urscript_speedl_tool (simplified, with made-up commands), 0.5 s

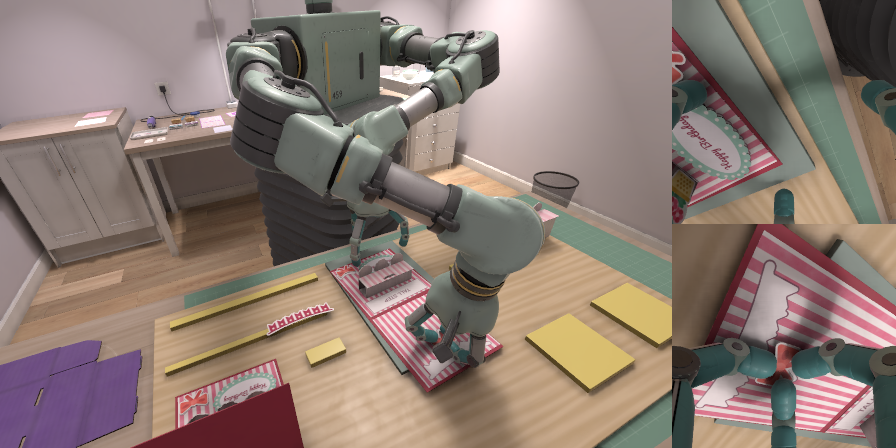R 139 439 345, -11 97 20, -46 -23 86, 14, tips 0 -15 132, 13 7 132, -14 8 132. L 54 426 601, 2 100 4, -46 -2 89, 120, tips 0 68 147, 59 -34 147, -59 -34 147. Base. Camera 459, -3 53 85, 100 6 0

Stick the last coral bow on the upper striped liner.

right: speedl(in_tool([0.001, 0.000, 0.001, 0.06, 0.00, 0.00]), a=5)
right: rq_move(239)
right: set_thumb([0.000, 0.001, 0.000])
right: set_index([-0.003, -0.002, 0.000])
right: set_middle([0.002, -0.002, 0.000])
left: speedl(in_tool([0.000, 0.000, 0.000, 0.00, 0.00, 0.00]), a=5)
left: rq_move(33)
left: set_thumb([0.000, 0.000, 0.000])
left: set_index([0.000, 0.000, 0.000])
left: set_middle([0.000, 0.000, 0.000])
set_base([0.000, 0.000, 0.000])
